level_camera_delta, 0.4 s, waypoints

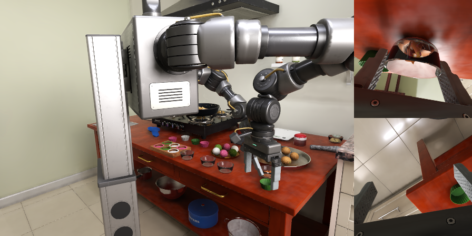R 244 335 635, 0 100 0, -33 0 94, 110. L 358 422 840, 21 77 -61, 95 0 32, 71. Base. Camera 451, -1 21 98, 100 4 0

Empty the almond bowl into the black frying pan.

R500500500499500501500 L500499500499500500493 B500500500
